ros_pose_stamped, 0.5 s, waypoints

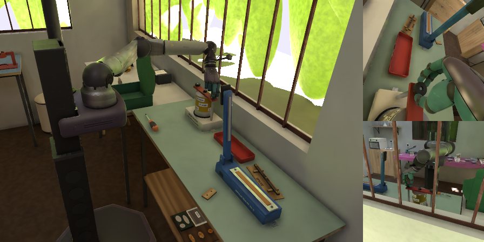R 634 36 202, 0 0 -100, -33 -94 0, 22, tips 15 28 124, 24 65 125, 6 65 125, -10 43 56, -22 42 51. Base. Camera -115 -1079 803, 40 77 -50, 90 -44 3
pose: {position: {x: 0.6340, y: 0.0363, z: 0.2022}, orientation: {x: 0.986, y: -0.167, z: 0.001, w: 0.000}}
gripper: {position: 0.0219}
thumb: {thumb_x: 0.0147, thumb_y: 0.0280, thumb_z: 0.1238}
index: {index_x: 0.0236, index_y: 0.0652, index_z: 0.1246}
middle: {middle_x: 0.0060, middle_y: 0.0646, middle_z: 0.1249}
ring: {ring_x: -0.0099, ring_y: 0.0431, ring_z: 0.0557}
little: {little_x: -0.0219, little_y: 0.0417, little_z: 0.0505}
base: {forward: 0.0000, left: 0.0000, turn_left: 0.000}

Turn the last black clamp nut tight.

pose: {position: {x: 0.6337, y: 0.0370, z: 0.2026}, orientation: {x: 0.951, y: 0.311, z: 0.002, w: -0.001}}
gripper: {position: 0.0283}
thumb: {thumb_x: 0.0147, thumb_y: 0.0250, thumb_z: 0.1240}
index: {index_x: 0.0237, index_y: 0.0675, index_z: 0.1255}
middle: {middle_x: 0.0053, middle_y: 0.0692, middle_z: 0.1249}
ring: {ring_x: -0.0100, ring_y: 0.0433, ring_z: 0.0556}
little: {little_x: -0.0212, little_y: 0.0409, little_z: 0.0512}
